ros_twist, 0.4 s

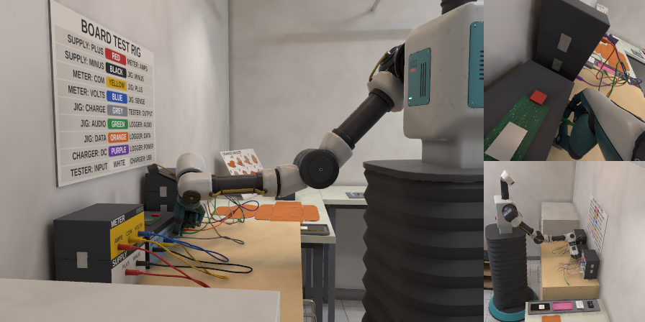R 587 -317 903, 26 1 -97, -21 -98 -7, 3, tips 17 33 107, 18 58 108, 7 45 62, -10 43 56, -22 42 51. Base. Camera 502 801 1198, -8 -99 -8, -100 8 -1

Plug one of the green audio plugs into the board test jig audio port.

twist: {linear: {x: -0.025, y: 0.006, z: 0.011}, angular: {x: 0.00, y: -0.04, z: 0.00}}
gripper: {position: 0.005}
thumb: {thumb_x: 0.002, thumb_y: 0.005, thumb_z: -0.003}
index: {index_x: 0.001, index_y: 0.005, index_z: 0.002}
middle: {middle_x: 0.000, middle_y: 0.000, middle_z: 0.000}
ring: {ring_x: 0.000, ring_y: 0.000, ring_z: 0.000}
little: {little_x: 0.000, little_y: 0.000, little_z: 0.000}
cmd_vel: {linear: {x: 0.001, y: 0.000}, angular: {z: 0.002}}
